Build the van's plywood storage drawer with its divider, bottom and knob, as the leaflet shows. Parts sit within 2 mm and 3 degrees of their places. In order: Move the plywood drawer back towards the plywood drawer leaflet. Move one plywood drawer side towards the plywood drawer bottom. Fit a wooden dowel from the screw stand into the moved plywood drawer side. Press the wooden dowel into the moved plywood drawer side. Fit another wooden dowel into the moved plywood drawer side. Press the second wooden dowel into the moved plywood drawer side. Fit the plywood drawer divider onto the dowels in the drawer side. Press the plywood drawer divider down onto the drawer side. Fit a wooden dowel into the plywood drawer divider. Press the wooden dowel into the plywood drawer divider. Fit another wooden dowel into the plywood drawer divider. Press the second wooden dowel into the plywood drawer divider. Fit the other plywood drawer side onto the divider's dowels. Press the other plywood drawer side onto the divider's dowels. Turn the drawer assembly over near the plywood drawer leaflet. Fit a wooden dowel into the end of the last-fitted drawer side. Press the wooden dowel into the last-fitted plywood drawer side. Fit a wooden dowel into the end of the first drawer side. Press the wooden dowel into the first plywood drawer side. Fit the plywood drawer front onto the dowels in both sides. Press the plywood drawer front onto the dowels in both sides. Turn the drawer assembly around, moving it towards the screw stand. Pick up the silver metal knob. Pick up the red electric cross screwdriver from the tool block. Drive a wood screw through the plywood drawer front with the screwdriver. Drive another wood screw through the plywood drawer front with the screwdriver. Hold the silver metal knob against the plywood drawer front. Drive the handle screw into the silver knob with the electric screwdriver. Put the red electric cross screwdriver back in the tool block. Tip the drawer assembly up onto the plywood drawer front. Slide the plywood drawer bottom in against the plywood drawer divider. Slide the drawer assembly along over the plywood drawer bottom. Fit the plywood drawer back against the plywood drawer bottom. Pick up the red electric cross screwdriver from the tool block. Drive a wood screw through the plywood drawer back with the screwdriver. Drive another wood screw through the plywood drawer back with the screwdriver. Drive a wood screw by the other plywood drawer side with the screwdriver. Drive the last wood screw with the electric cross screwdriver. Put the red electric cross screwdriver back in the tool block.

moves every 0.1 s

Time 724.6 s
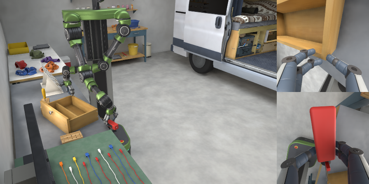C526 R444754630487599495432488427034t500478642i512530648m488530648e392673688 L343734721533588466435547560017t500517642i512472647m488493640e420669751

R501498501 Lt500499500m500503500
Lt500501501m500499502
Lt500503501m500495503
Lt500505501m500491504
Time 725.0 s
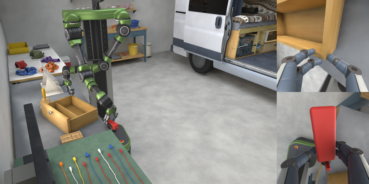C526 R445754630487599495432488427034t500478642i512530648m488530648e392673688 L343734721532588466435547560020t500520644i512472647m488493640e420669751

Lt500506501m500487505
Ri500461482m500460482 Lt500507502m500483507
Lt500506501m500479507
L503502500t500505501m500475508
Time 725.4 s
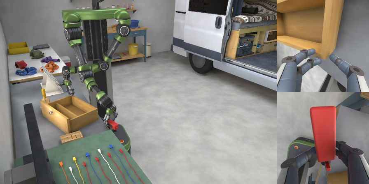C526 R444754630487599495432488427034t500478642i512530648m488530648e392673688 L343734721532589466435546560029t500527645i512472647m488490641e420669751

R501499501 Lm500472508
R502499501 Lm500469507
Lm500466507
Lm500483502
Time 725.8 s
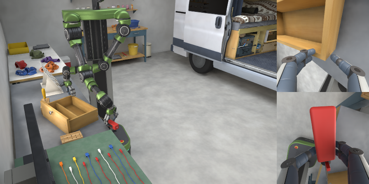C526 R445754630487599495432488427034t500478642i512530648m488530648e392673688 L344734721533588466435547560044t500529646i512472647m488464649e420670751

Lm500505499
Lm500512498
Lm500510498
L500494502m500506499
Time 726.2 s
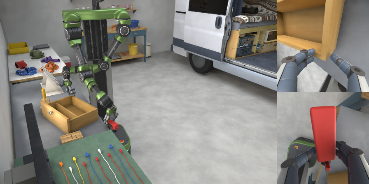C526 R445754630487599495432488427034t500478642i512530648m488530648e392673688 L344734721532588466435547560041t500529646i512472647m488469647e420670751

L500484502
R501499501 L503476503500499501500
L508472505499496501500
L523475507498491502500
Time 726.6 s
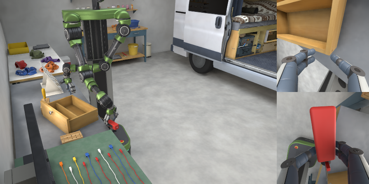C526 R445754630487599495432488427034t500478642i512530648m488530648e392673688 L345726722532589467433546558040t500529646i512472647m488472647e422671752

L543481510496484503500
L562489510495478505500
L574494509495475507500
R503497497499501499500 L580498505495473509500
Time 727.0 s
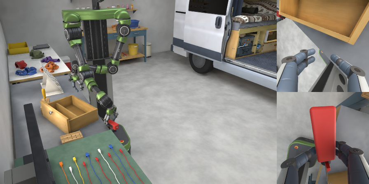C526 R445754630487599495432488427034t500478642i512530648m488530648e392673688 L366722725534590471417543537040t500529646i512472647m488472647e440680756

R505493491498502498500 L582502501495473511500
R504485484495504496500 L582505496497475512500
R499475478490507492500 L581508491499477513500
R492467475486510488500 L580509488502478513500
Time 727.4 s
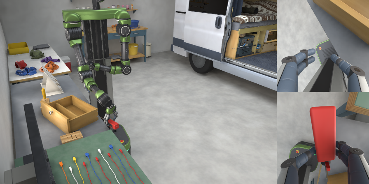C526 R446749623493599488427487432034t500478642i512530648m488530648e391674688 L395724723527594478405529508040t500529646i512472647m488472647e471684764

R486462475484512486500 L579509485506479513500
R482462477484513486500 L576506483508480513500
R480462479484513487500 L573503482509480512500
R480463482485512487500 L569500481509481510500
